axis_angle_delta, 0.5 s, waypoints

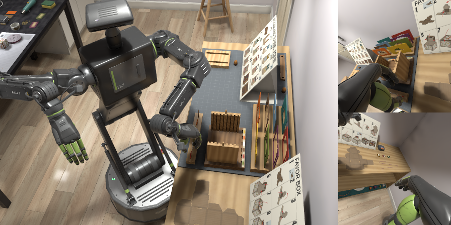R 374 -344 383, 0 0 -100, 100 0 0, 96, tips 15 -12 123, 21 106 124, 4 106 125, -13 107 122, -28 104 102. L 509 38 226, -1 0 -100, -7 -100 0, 30, tips 15 -24 124, 24 -69 125, 7 -70 126, -10 -40 66, -21 -40 59. Base. Camera 1189 -407 1332, -59 32 -74, 54 84 -7

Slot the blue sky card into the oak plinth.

left position: 0.2 5.8 2.0; rotation: -0.02 -0.87 -0.49 0.6; gripper: 1.8; thumb: 0.0 -0.6 0.0; index: 0.0 0.6 0.0; middle: 0.0 0.7 0.0; ring: 0.0 0.0 0.0; little: 0.0 0.0 0.0
base: 0.0 0.0 0.0
